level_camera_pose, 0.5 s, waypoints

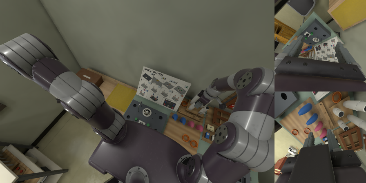R 418 675 319, 0 100 1, 74 0 68, 40. L -296 616 309, 44 89 6, -14 1 99, 94. Base. Camera 969, 0 85 53, 100 0 0
R604669330500600501574500568040 L426654327544589506486501599094 B500500500

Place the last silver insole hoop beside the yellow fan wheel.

R630695326500600501546499589040
